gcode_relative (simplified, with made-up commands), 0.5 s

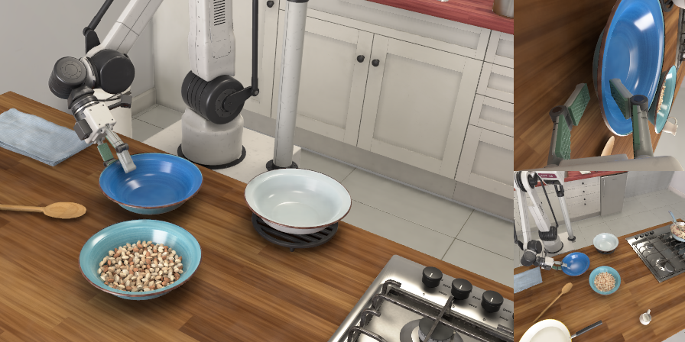R 442 56 35, 13 76 -63, 11 62 77, 30. Base. Camera 1388 941 834, -74 -43 -52, -53 84 6

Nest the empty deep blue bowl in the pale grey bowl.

G91 G1 X0.0 Y0.0 Z0.0 A0.0 B0.0 C0.0 S0.0
